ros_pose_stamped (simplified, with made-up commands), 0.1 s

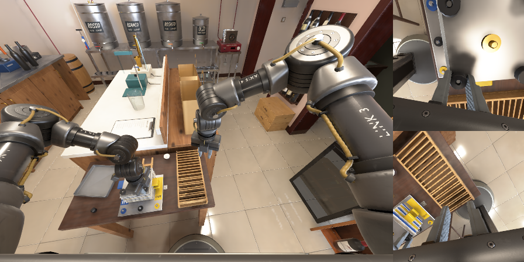R 464 -36 1121, 0 0 -100, -26 -97 0, 30. L 372 250 968, 0 0 -100, 98 -19 0, 26. Base. Head 0 46. Camera 131 1 1615, 70 0 -72, 0 -100 0
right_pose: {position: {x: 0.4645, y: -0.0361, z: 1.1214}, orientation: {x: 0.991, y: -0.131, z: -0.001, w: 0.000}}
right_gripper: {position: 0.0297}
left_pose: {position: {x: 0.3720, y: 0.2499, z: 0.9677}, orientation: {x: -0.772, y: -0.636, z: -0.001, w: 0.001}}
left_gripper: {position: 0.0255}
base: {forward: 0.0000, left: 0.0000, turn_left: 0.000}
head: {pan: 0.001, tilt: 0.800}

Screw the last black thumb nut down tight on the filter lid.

right_pose: {position: {x: 0.4646, y: -0.0368, z: 1.1213}, orientation: {x: 0.991, y: -0.131, z: -0.001, w: 0.000}}
left_pose: {position: {x: 0.3721, y: 0.2481, z: 0.9675}, orientation: {x: -0.921, y: -0.391, z: -0.001, w: 0.001}}
left_gripper: {position: 0.0004}
base: {forward: -0.0001, left: 0.0000, turn_left: 0.000}
head: {pan: 0.000, tilt: 0.800}
